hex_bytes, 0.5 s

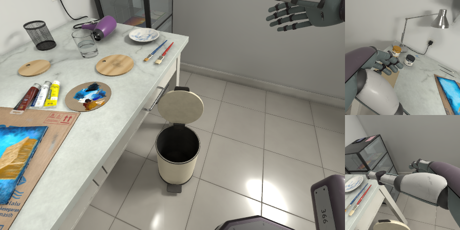R 268 191 483, -76 61 23, 32 4 95, 76, tips 90 56 118, 25 147 122, 4 148 134, -15 138 129, -32 118 114. L -251 120 -340, -24 53 81, 96 2 27, 114, tips 15 24 137, 21 -109 141, 4 -109 141, -13 -110 136, -28 -111 118. Camera 1148, 1 76 65, 100 -2 0

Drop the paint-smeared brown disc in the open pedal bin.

8077F481780C7FA7E5B936FE92E75A8048417BE7FE8787997EB88E77F7C38657907FE7FD804800800800000800800800800800800800800800800800800800800800
